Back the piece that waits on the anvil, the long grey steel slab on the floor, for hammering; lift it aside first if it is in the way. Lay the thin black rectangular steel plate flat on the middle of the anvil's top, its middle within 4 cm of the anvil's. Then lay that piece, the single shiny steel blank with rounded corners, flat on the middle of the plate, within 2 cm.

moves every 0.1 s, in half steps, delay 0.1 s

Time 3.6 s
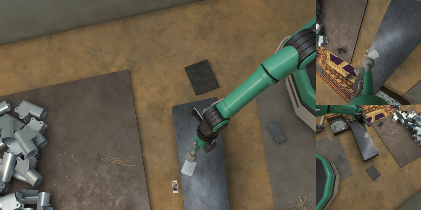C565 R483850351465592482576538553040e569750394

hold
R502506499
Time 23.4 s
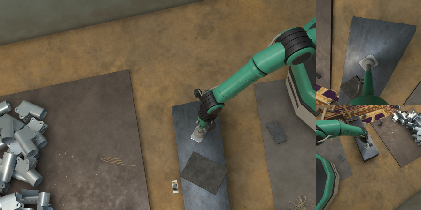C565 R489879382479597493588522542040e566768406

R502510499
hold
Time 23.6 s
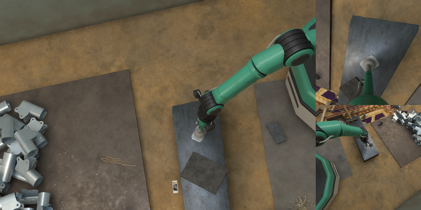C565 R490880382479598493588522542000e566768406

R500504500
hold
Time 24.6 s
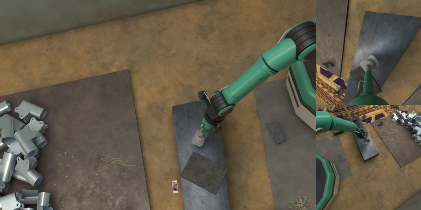C565 R489867370462591484579541546000e573756403

R504492412495486512500
R506502418501486498500
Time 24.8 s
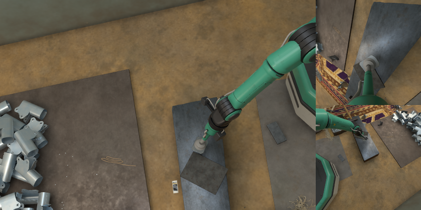C565 R490866361459589481575545549000e574757399

R507508430507488486500
R507514440510490481500
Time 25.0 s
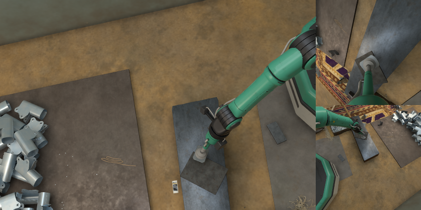C565 R490866353465592482575539554000e573761396

R507518449510492481500
R507522457509494485500
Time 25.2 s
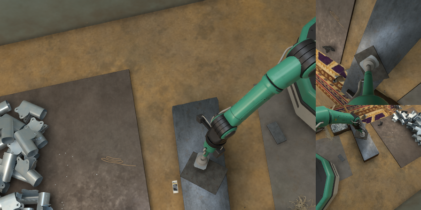C565 R491868348472595485576531557000e572768392

R505524464507494488500
R503528472504496491500
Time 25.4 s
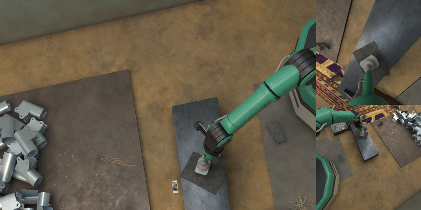C565 R492870344478597487576525560000e571776390

R501528481502498493500
R499518490
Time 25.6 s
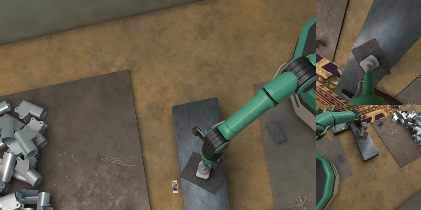C565 R493873342481597488576522561000e571783389

hold
hold
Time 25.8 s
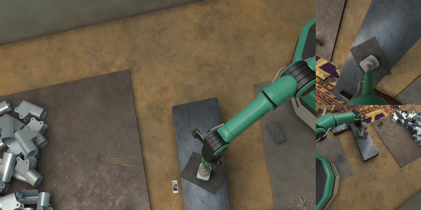C565 R493874342481598488576522561000e571785388

hold
hold
hold
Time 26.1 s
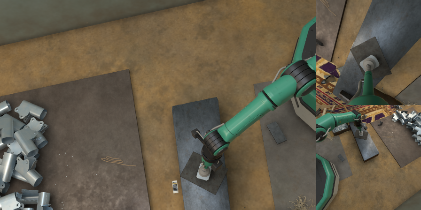C565 R493874342481598488576522561000e571785388

R496504499
R493504498
hold
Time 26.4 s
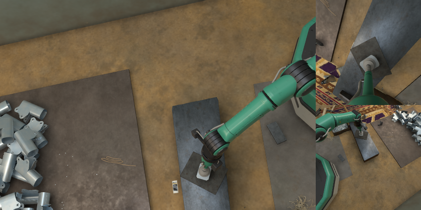C565 R493874342481598488576522561000e570786389

hold
hold
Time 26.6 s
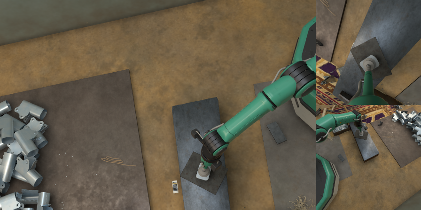C565 R492874342481598488576522561000e570786389

R496512499508502506500
R496522499516504512500
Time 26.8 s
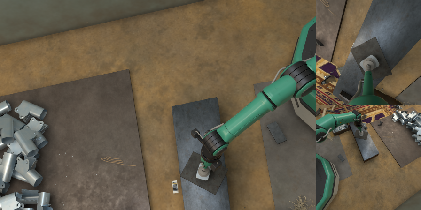C565 R492874342481598489576522561000e571787388

R497526497
R495518497
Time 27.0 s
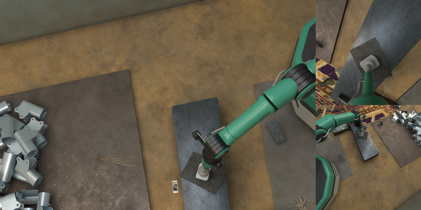C565 R492877342477597495576521561000e572790386

R496512499501500502500
hold
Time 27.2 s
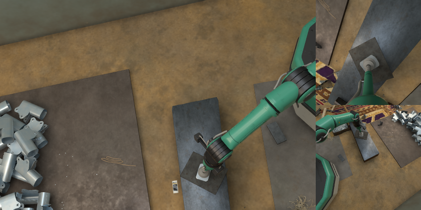C565 R492878342476597496576521561000e572791386

hold
R499506498500500500530
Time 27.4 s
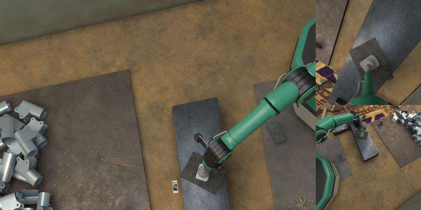C565 R492878342476597496576521561000e572791386

hold
hold
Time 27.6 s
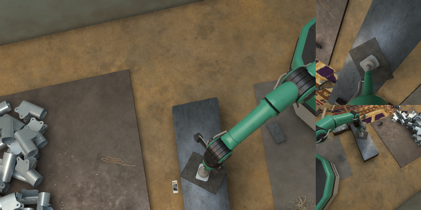C565 R492878342477597496576521561000e572791386

R497506497
R497496497
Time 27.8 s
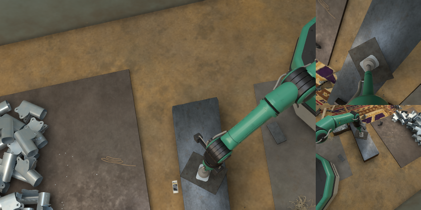C565 R492879342477597496576520561040e572791386

R500482500
R504470501498500501500
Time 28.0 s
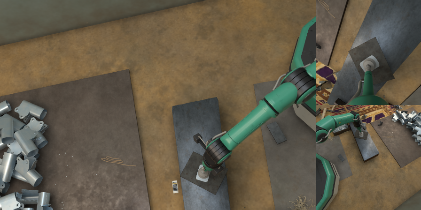C565 R492878342477597496576521561040e572789386

R507462502495498503500
R509462504491498506500
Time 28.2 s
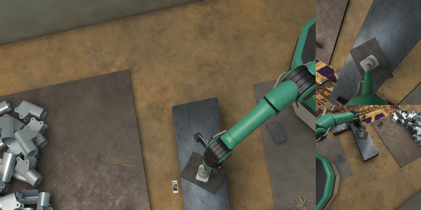C565 R492875342477597495576522561040e572782386

R510460506490498509500
R512462507488500511500
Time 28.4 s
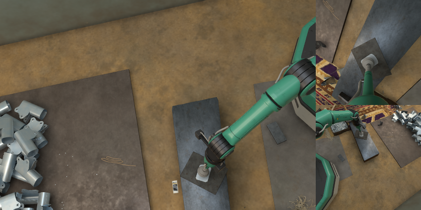C565 R493870342474596491575526561040e573772388

R515460509485498514500
R519458510484498517500
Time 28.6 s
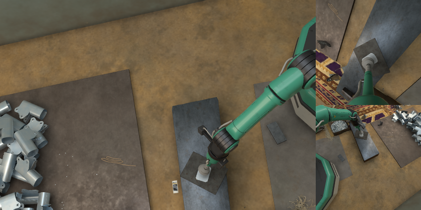C565 R495866343469594487574532560040e576763390

R522454513482498519500
R524452514482498519500
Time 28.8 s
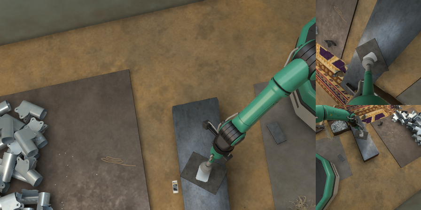C565 R497862344463591481571541558040e579754393

R527448518485498521500
R531446517487498520500
